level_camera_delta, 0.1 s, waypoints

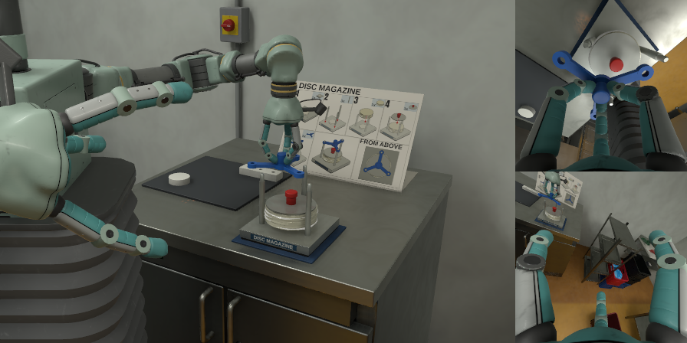R -110 165 476, 67 25 69, 72 -1 -70, 142, tips 0 -82 147, 71 41 147, -71 41 147. L 61 406 1207, 0 100 0, 64 0 -77, 19, tips 0 18 145, 15 -9 145, -15 -8 145. Base. Camera 1496, 0 34 94, 100 -1 0

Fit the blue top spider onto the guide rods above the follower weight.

R500500500500500500500 L517492476500503499486t500477487i469518477m530516478 B500500500
